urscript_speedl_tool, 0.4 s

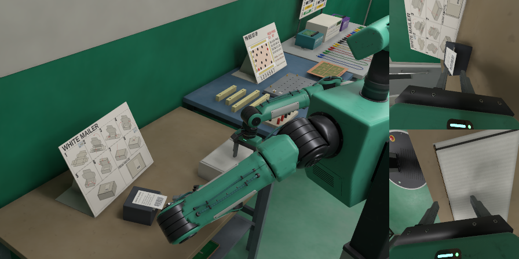R 309 1053 1516, 1 100 0, -81 0 59, 80. L 32 1059 1209, -91 34 22, 34 94 -8, 30. Base. Camera 1152, 5 52 85, 100 -9 0

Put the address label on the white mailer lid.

speedl(in_tool([-0.140, 0.051, -0.080, 0.00, 0.00, 0.00]), a=5) # right
rq_move(163) # right
speedl(in_tool([0.000, 0.000, 0.000, 0.00, 0.00, 0.00]), a=5) # left
rq_move(185) # left
set_base([0.000, 0.000, 0.000])
